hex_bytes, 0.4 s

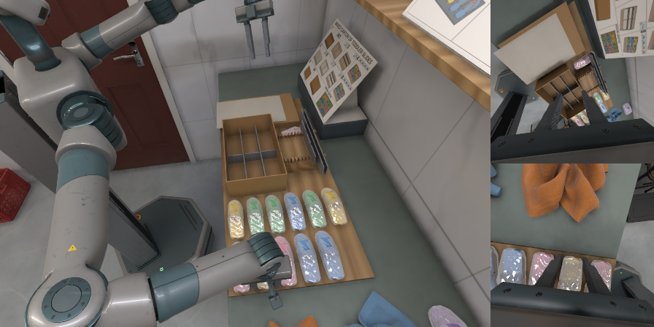R -5 782 188, 0 100 0, -100 0 -10, 51. L 21 442 912, 10 92 -38, 94 -21 -26, 48. Base. Camera 1631, -6 76 64, 100 8 0

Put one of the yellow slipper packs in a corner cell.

8008047FE7F7801800AF9800800800800800800A02800800800
